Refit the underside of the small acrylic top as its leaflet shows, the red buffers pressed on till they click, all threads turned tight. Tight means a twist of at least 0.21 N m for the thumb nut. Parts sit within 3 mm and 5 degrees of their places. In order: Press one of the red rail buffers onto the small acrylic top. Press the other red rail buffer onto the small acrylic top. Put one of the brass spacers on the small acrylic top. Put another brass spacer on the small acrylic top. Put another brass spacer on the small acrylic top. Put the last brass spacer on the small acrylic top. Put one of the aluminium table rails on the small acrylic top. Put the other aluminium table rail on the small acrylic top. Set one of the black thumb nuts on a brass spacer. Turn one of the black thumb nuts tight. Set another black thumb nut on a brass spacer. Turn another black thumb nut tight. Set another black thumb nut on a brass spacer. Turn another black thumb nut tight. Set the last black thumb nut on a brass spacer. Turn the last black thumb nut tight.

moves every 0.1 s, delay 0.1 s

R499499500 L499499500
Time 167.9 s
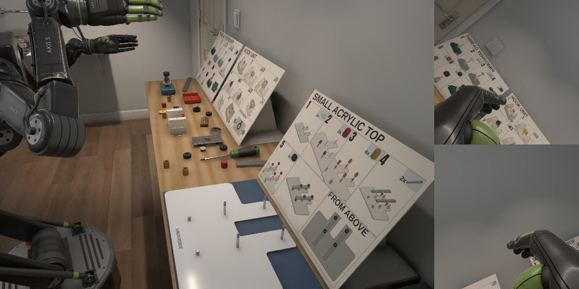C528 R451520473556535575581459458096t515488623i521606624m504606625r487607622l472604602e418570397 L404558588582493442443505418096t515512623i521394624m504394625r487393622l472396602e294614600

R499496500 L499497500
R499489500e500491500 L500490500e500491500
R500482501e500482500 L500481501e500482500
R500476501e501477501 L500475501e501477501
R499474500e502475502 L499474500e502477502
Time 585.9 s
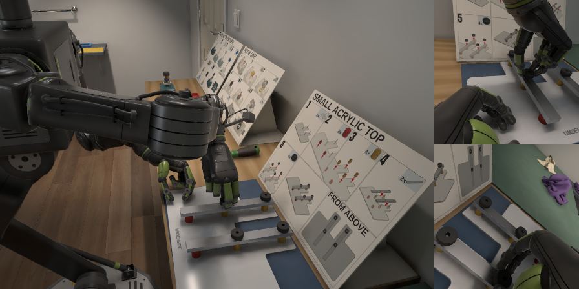C528 R505619406501600500523500403019t516529624i524562625m507565625r490543556l478542551e486549362 L474626420515570430402501479019t515471624i524436625m506436625r490460567l479461560e391621500

hold
Rt500515496i498494499m499492498
Rt500505499i499498499m500497499
Rt500499500i500501500m500501500
Rt500497500i500503500m500503500 Lm499495503
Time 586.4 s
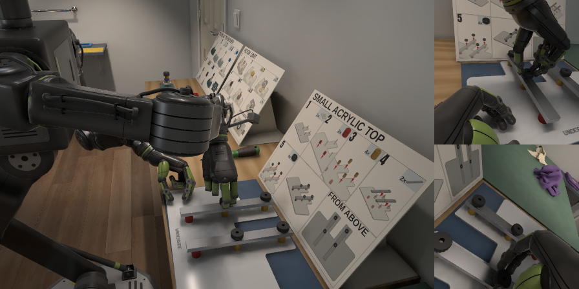C528 R505619406500600500518500402020t516528624i524562625m506565625r490543556l478542551e486548362 L474626420515570430402501479020t515471624i524436625m506436625r490460567l479461560e391621500

Rt500496500i500504500m500505500
hold
Ri500502500m500502500
Ri500503500r500499502l500499501
R500499501500496500500t499500500i500503500r500497503l501497503e501493502
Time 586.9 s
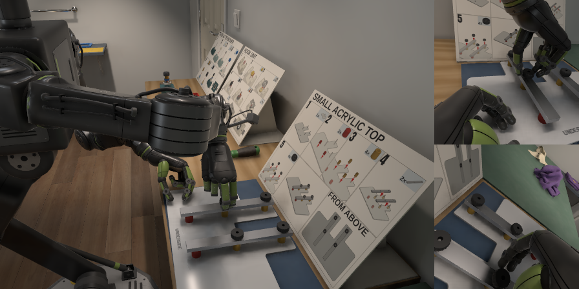C528 R504619406500600500518500402029t516524624i524566625m507570625r490543556l478542551e486548362 L474626420515570430402501479020t515471624i524436625m506435625r490460567l479461560e391621500

R499499502500477499500r500498506l500499504e501479497
R499498502500457499500t499500500m500501500r500499504l500499503
R499498500500449499500i499501500r500500503l500501504
R499499499500447499500r500500502l501499504 Lm500496502
R499498500500447499500r500500502l501499504
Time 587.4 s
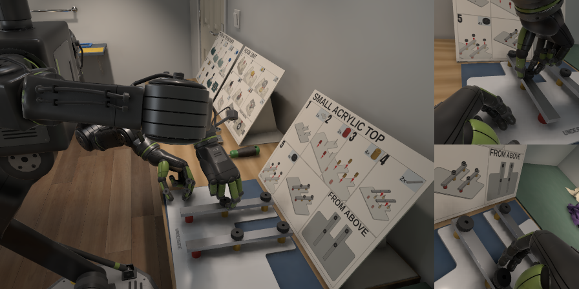C528 R504619406500600500566500425031t515524624i524570625m507570625r490541561l478540555e484541356 L474626420515570430402501479020t515471624i524436625m506435626r490460567l479461560e391621500

R499498500500447499500r500500502e479489458
R500499500500447499500r500500502
R499499500500447499500r500500502
R499499499500447499500r500500502 Lm499496502
R500499499500449499500e476488472
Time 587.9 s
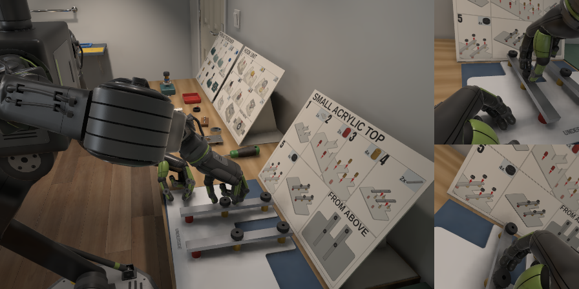C528 R504620406499600499599501516032t515524624i523570625m507571625r490540565l479539559e473537334 L474626421516570430402501479020t515471624i524436625m507436625r490460567l479461560e391622500

R501498499501461499500
R502498500501474500500
R501500501500481500500
R500499501500482500500
R500499500500482500500e503483508
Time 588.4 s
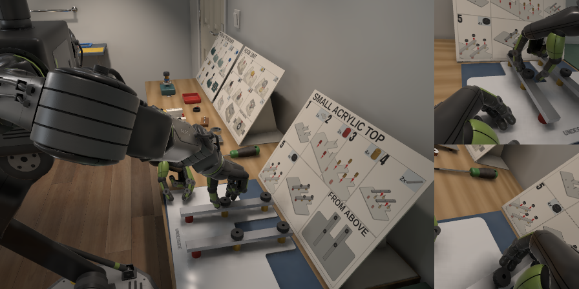C528 R503620406500600500567500574032t515524624i523570625m507571625r490540566l479539559e466530328 L474626420516570431402501479020t515471624i524436625m506436625r490460567l479461560e391621500

R501499499500482500500e502491505
R501499500500483500500e501499502
R501499501500483500500
R500499501500483500500
R499499501500483500500e496525489
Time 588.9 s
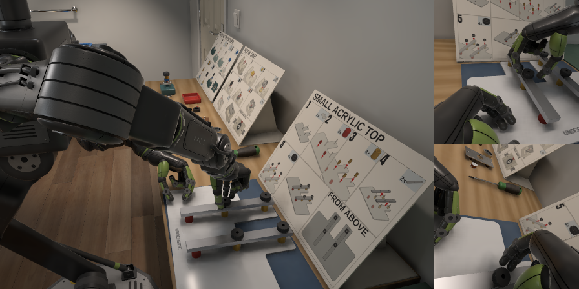C528 R504620405500600500539500592032t515524624i523570625m507571625r490540566l479539559e467527330 L474626420516570431402501479020t515471624i524436625m506436625r490460567l479461560e391622500

R498500500500483500500
R499499500500483499500e497523493
R500499500499474499500e502528499
R500500499499462500500 Lm499496501
R500500500500453500500
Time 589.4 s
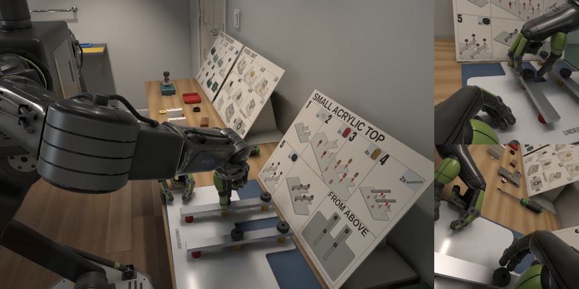C528 R504619405500600499503501600032t515524624i523570625m507571625r490540566l479539559e467540327 L474626420516570431402501479020t515471624i524436625m506435625r490460567l479461560e391621500

R500499501501449500500
R500500502500447500500
R500501502500446499500e526504542
R499500501499458499500 Lm500496502
R500499500499480500500 Lm500496503
